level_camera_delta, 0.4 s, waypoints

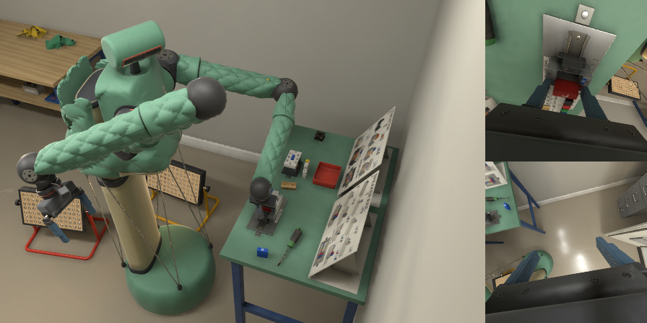R -508 1014 805, 37 90 -22, -39 -6 -92, 110. L 64 1463 1236, 13 93 34, -93 0 37, 59. Base. Camera 1534, -2 69 72, 100 3 0

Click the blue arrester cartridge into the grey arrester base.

R500500500 L497466481495500499511 B500500500
